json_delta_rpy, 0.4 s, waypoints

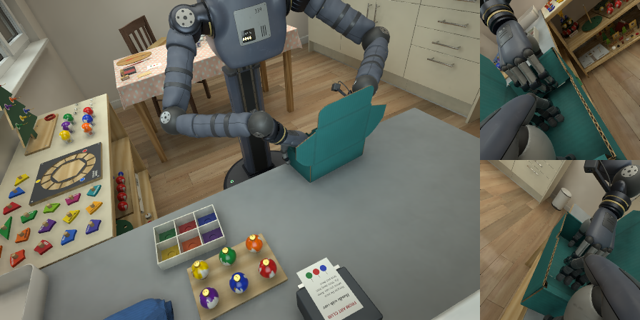R 465 -42 795, 0 6 -100, 1 100 6, 54, tips 15 13 125, 21 81 125, 4 84 125, -13 81 122, -27 80 109. L 474 93 777, 1 0 -100, -15 99 -1, 50, tips 15 -14 124, 21 -79 125, 4 -79 125, -13 -80 121, -28 -82 109. Base. Camera 1078 -374 1410, -74 17 -65, 36 92 -17

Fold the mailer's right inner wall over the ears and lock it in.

{"right": {"position": {"x": -2.1, "y": -8.0, "z": -6.4}, "rotation": {"roll": -7.6, "pitch": 0.1, "yaw": 1.6}, "grip": 0.42, "thumb": {"thumb_x": 0.1, "thumb_y": 7.9, "thumb_z": -0.6}, "index": {"index_x": 0.0, "index_y": -5.9, "index_z": 0.0}, "middle": {"middle_x": 0.0, "middle_y": -4.8, "middle_z": 0.0}, "ring": {"ring_x": 0.2, "ring_y": -1.2, "ring_z": 0.3}, "little": {"little_x": 0.0, "little_y": -3.6, "little_z": 0.0}}, "left": {"position": {"x": -1.8, "y": 0.8, "z": -12.9}, "rotation": {"roll": -0.8, "pitch": 0.3, "yaw": -0.2}, "grip": 0.48, "thumb": {"thumb_x": 0.0, "thumb_y": -3.7, "thumb_z": 1.1}, "index": {"index_x": 0.0, "index_y": 0.1, "index_z": 0.9}, "middle": {"middle_x": 0.0, "middle_y": 0.5, "middle_z": 0.1}, "ring": {"ring_x": 0.0, "ring_y": -0.2, "ring_z": 0.0}}, "base": {"forward": 0.1, "left": 0.0, "turn_left": 0.0}}
